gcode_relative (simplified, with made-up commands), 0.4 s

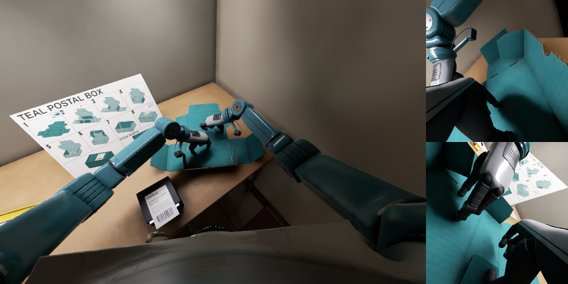R 593 -49 858, 19 7 -98, 25 96 12, 28, tips 16 17 106, 16 76 107, 7 43 74. L 486 12 857, 1 -1 -100, -38 92 -1, 34, tips 16 -13 124, 15 -80 125, 6 -44 74. Base. Head -6 54. Camera 118 -7 1415, 59 -6 -81, -10 -99 0

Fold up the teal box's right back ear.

T1 G91 G1 X0.1 Y-37.2 Z23.5 A0.0 B0.0 C0.0 S27.1
T2 G91 G1 X0.0 Y0.0 Z0.0 A0.0 B0.0 C0.0 S33.0
